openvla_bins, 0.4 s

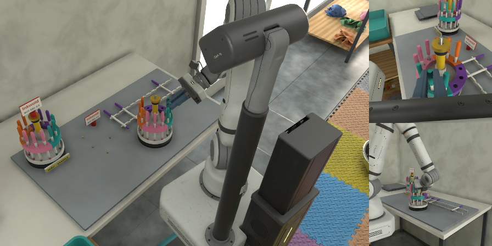R -47 -67 1284, -79 61 -2, -51 -63 59, 9. Base. Camera 1033, 6 -71 -70

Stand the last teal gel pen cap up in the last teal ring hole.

128 128 128 128 127 127 56 128 128 128
